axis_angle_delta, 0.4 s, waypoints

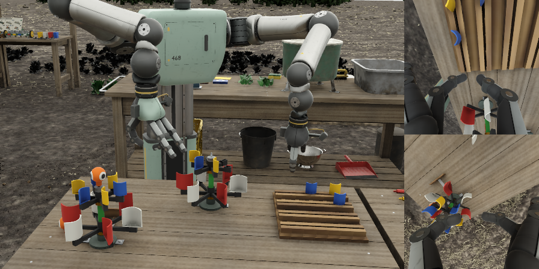R 554 -290 1134, -1 0 -100, 82 57 -1, 34, tips 0 -27 129, 23 102 129, 0 25 131, -23 101 131. L 516 220 991, -10 4 -99, 77 -63 -10, 17, tips 0 18 145, 23 -102 129, 0 -17 146, -23 -103 129. Base. Camera 1661 -599 1550, -87 37 -31, 39 92 1

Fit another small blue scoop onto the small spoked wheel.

right position: 0.0 0.1 0.0; rotation: -0.76 0.65 0.05 0.1; gripper: 3.5; thumb: 0.0 0.0 0.0; index: 0.0 0.0 0.1; middle: 0.0 0.1 0.0; ring: 0.0 0.2 -0.2
left position: 0.0 8.7 -5.0; rotation: 0.07 -0.05 1.00 17.8; gripper: 1.7; thumb: 0.0 0.0 0.0; index: 0.0 0.0 0.0; middle: 0.0 -0.1 0.0; ring: 0.0 0.0 0.0
base: 0.0 0.0 0.0
